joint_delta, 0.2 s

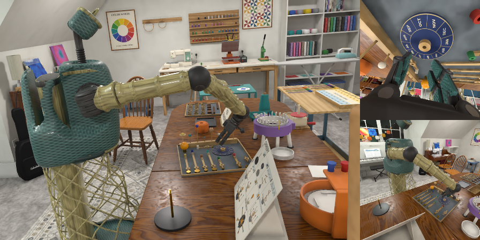R joints 102 21 42 74 -24 -66 60, 792 -82 844, -42 38 -82, -67 -75 -1, 50. Torso joints 677. Base. Camera 132 -1646 1560, 24 92 -32, 96 -27 -8

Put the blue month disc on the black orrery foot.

R495500503498495499497500 T501 B500500500
